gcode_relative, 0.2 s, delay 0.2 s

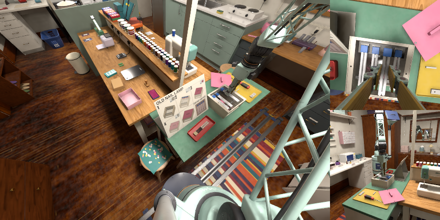R 798 103 931, 0 0 -100, 90 -43 0, 22. Base. Camera 41 245 1565, 48 27 -84, 50 -87 0

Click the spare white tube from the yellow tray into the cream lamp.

G91 G1 X0.1 Y-0.1 Z-11.1 A0.0 B0.0 C0.0 S14.9
